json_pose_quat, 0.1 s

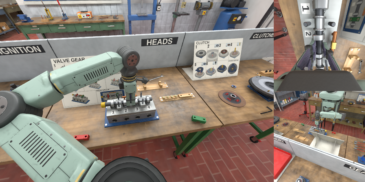R 604 -44 120, -1 0 -100, 100 -1 -1, 19. Base. Head -10 44. Camera 237 -14 544, 71 -12 -69, -17 -98 0
{"arm": {"position": [0.604, -0.044, 0.120], "rotation": [0.002, -0.711, -0.703, 0.001], "gripper": 0.019}, "base": [0.000, 0.000, 0.000], "head": [-0.174, 0.768]}

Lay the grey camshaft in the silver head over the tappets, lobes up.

{"arm": {"rotation": [0.004, -0.712, -0.703, 0.000], "gripper": 0.000}, "head": [-0.172, 0.767]}
